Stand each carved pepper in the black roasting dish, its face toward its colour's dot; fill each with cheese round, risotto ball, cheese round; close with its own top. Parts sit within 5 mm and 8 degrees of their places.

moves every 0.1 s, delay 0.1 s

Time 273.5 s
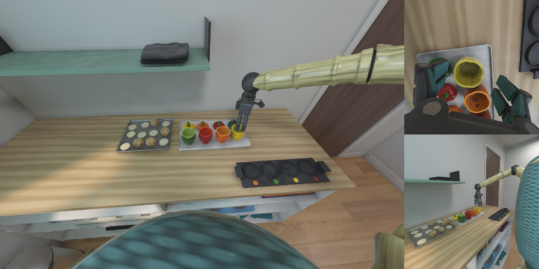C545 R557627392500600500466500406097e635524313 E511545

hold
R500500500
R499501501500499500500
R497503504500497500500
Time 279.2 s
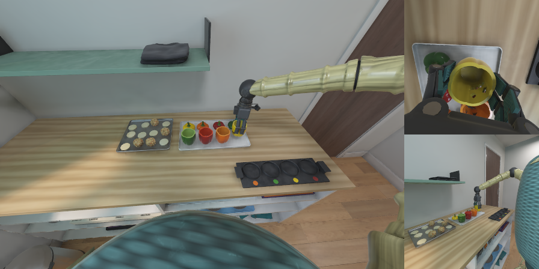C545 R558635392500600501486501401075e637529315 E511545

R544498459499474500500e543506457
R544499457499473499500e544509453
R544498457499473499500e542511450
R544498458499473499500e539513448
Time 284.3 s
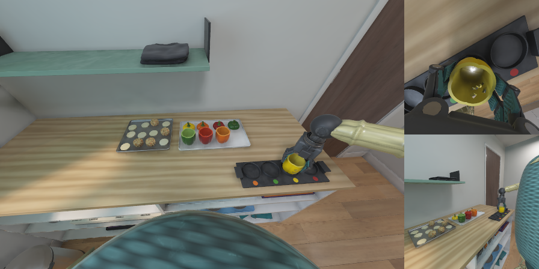C545 R612643338500600500576500435075e684552247 E511545

hold
hold
R499499500
Re501503499
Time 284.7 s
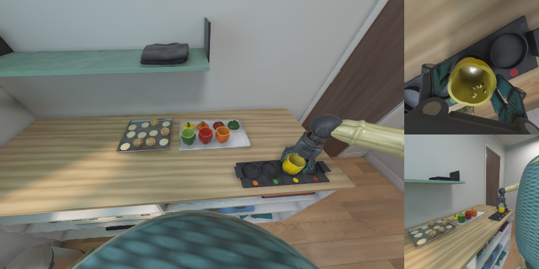C545 R612643338500600500576500435087e684552247 E511545

hold
hold
hold
R499493500
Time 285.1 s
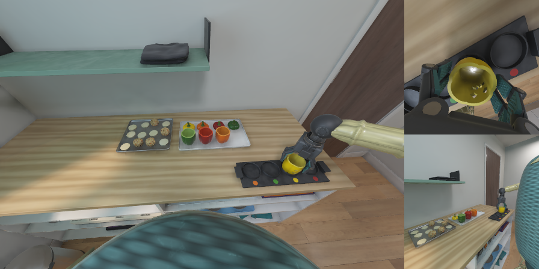C545 R612642338500600500576500435087e684553247 E511545

R499486500
R498476500
R494471501500499500500
R484476505500496500500
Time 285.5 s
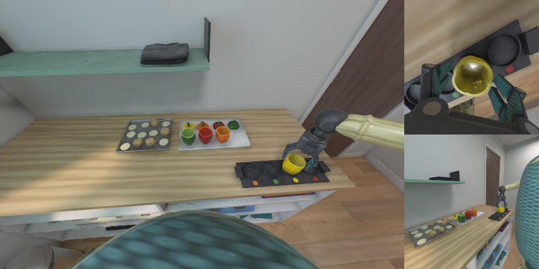C545 R612635338500600500576500435087e684551246 E511545

R472486510500491500500e489483527
R457494516500483499500e483478544
R447499519499477500510e477476555
R442500521500474500500e472477559
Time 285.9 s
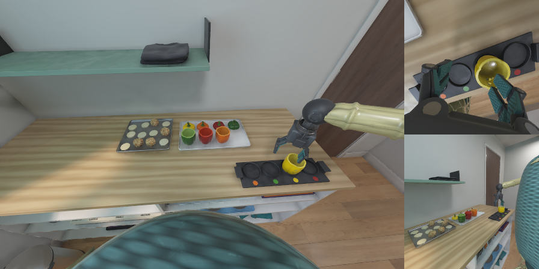C545 R597629343501600500587499450087e679543257 E511545

R441501521500472500500e470481558
R441501520500472501500e467486557
R442502521500473501500e466489554
R443502521500472501500e464492552
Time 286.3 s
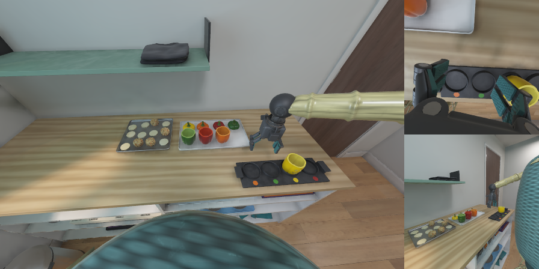C545 R572630352501600499599499490097e666535283 E511545

R442502521501472501500e461495550
R442502521501473501500e461498547
R443502520500473501500e457500546
R443502520500473501500e457502543
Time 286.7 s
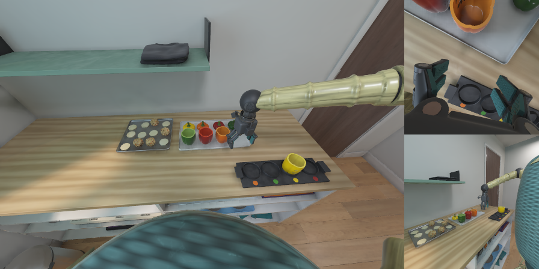C545 R547631361501600499595499531097e648532305 E511545

R442502521501472501500e456506541
R442504522501472501500e453509540
R443507521501473500500e454511537
R444509520501473500500e454513534
